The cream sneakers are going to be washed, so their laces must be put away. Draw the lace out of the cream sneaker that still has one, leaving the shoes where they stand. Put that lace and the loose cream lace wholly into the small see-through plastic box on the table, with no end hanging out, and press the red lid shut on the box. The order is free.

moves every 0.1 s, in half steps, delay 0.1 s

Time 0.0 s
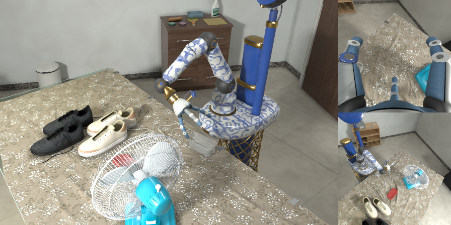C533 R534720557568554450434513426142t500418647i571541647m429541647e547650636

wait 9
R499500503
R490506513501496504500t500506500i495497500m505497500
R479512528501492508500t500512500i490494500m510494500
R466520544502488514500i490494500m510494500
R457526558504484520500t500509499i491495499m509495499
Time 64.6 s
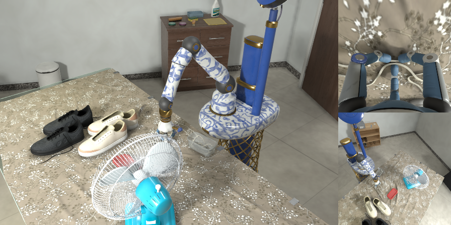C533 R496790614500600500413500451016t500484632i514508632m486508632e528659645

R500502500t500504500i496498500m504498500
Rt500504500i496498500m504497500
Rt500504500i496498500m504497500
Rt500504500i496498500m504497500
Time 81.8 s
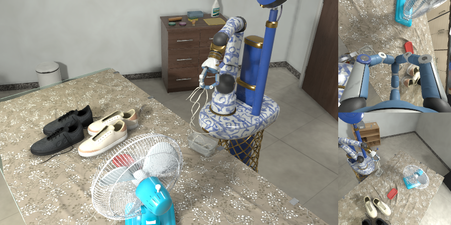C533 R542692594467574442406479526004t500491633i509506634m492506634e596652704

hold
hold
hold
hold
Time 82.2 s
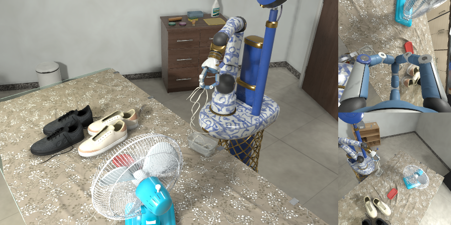C533 R542692594467574442406479526004t500491633i509506634m492506634e596652704

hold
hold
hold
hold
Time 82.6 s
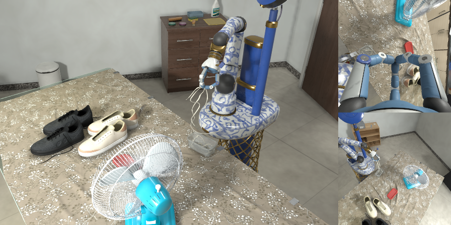C533 R542692594467574442406479526004t500491633i509506634m492506634e596652704

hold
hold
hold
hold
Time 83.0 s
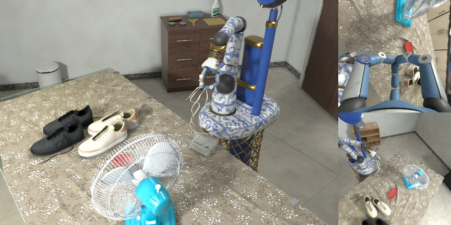C533 R542692594467574442406479526004t500491633i509506634m492506634e596652704

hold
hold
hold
R498500501
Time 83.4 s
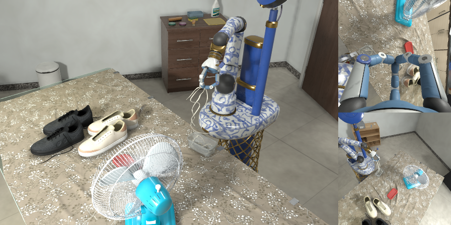C533 R542692594467574442406479526004t500491633i509506634m492506634e596652704

R493502503498510494500
R484506504497520486500
R479508506496530480500
R473510509495538476500
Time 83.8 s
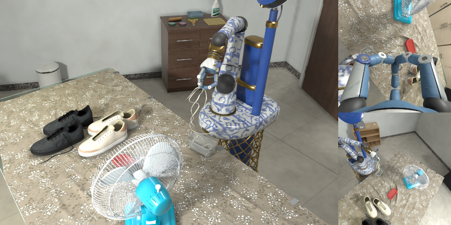C533 R539693595467576445409488539004t500491633i509506634m492506634e598650701

R471510509492542475500
R471512509492542475500
R477520512496536480500
R486528512501528482500
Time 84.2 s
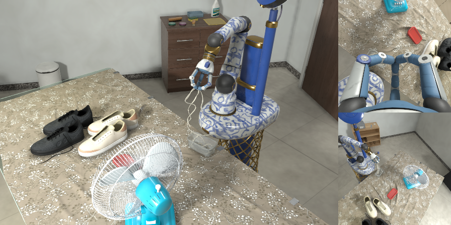C533 R533697597465580451424506564004t500491632i509506634m492506634e601648694

R499544513509512485500
R513558510516498487500
R527560493516494487500e473486481
R539554474513492484500
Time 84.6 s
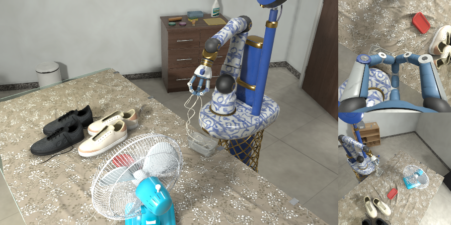C533 R536708599472588460427507568004t500491632i509506634m492506634e599646690

R544548465513492484500
R541546462511494485500
R519544467510500487500
R490542474511506489500
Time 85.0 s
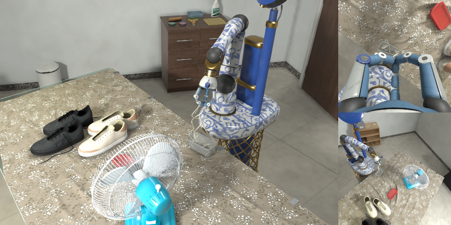C533 R544719591483593468426509566004t500491632i509506634m492506634e592642681

R460540482511510491500
R441538487512514493500
R436536491512516493500
R441532492510516494500
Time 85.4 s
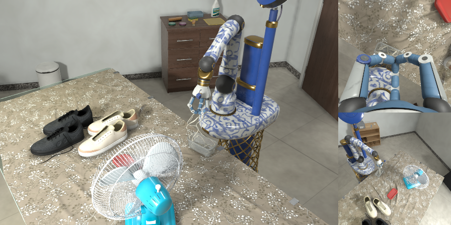C533 R533727588487597479433507574004t500491632i509506634m492506634e583639666

R461522494505510496500
R482510499502504499500
hold
hold
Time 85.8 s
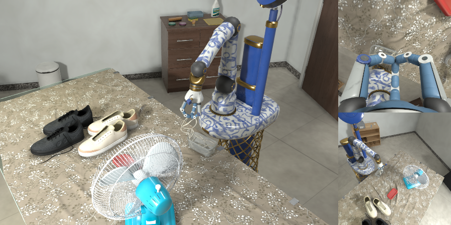C533 R527731588488598482437506577004t500491632i509506634m492506634e579639660

hold
hold
hold
hold
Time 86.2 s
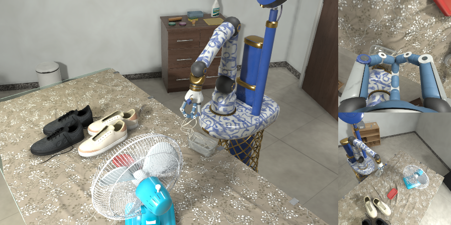C533 R528730588488598482437506577004t500491632i509506634m492506634e579639660

hold
hold
R494506502504490500500
R491512506507476501500
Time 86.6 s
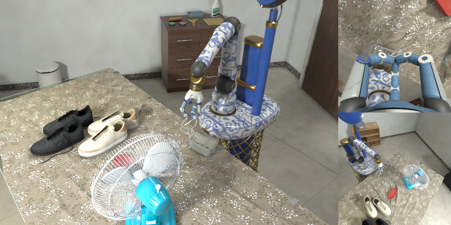C533 R527731588488598483434505575004t500491632i509506634m492506634e578639660

R489518509510464503500
R486520514512456502500
R484522515513452501500t500507496
R486524514513450501500
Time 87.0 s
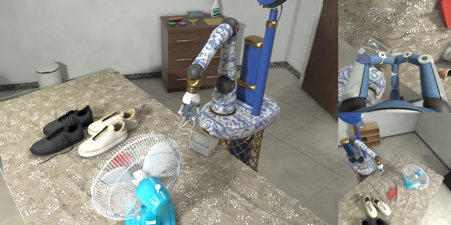C533 R524735590491599488414498551004t500491632i509506634m492506634e575639656

R493524516511452500500
R507524517508454499500
R530526520506456500500
R553526524506458500500
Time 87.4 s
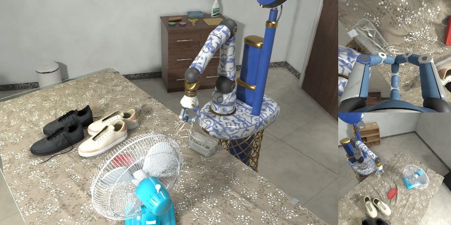C533 R526741594494600492402496518004t500491632i509506634m492506634e574639655

R566526525506460500500
R569524522504460499500
R571522515504460499500
R574518507504462499500
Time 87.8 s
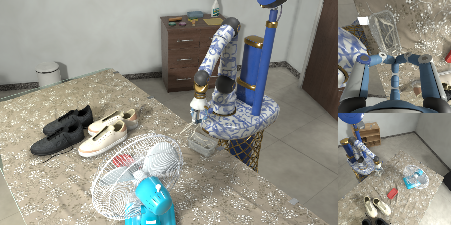C533 R541747599496600494401495487004t500491633i509506634m492506634e579639660

R574516502503464497500
R575514500503464497500
R575516500504464499500
R574516501504462499500
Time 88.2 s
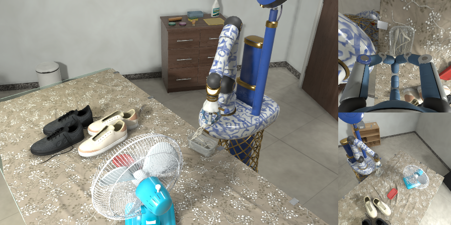C533 R558750600498600496408496460004t500491633i509506634m492506634e582639663

R567518495505460496500
R559520485505458496500
R549526476504454499500
R536528472502452499500
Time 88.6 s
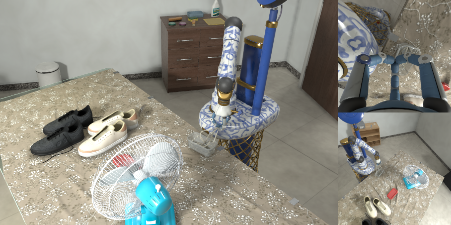C533 R571755597499600499426499433004t500491633i509506634m492506634e581639658

R510526483501450497500
R483522500501450497500
R461518516503450497500
R448516525506450498500
